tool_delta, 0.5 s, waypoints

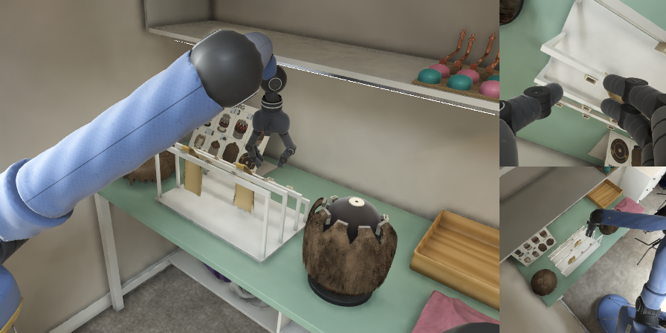R 89 552 1077, 4 99 9, -97 2 26, 44, tips 0 -34 176, 15 32 178, -15 33 178. Base. Camera 850, 2 47 88, 100 -5 0

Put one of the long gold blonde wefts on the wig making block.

R450581511501485564501t500500500i500500500m500500500 B500500500
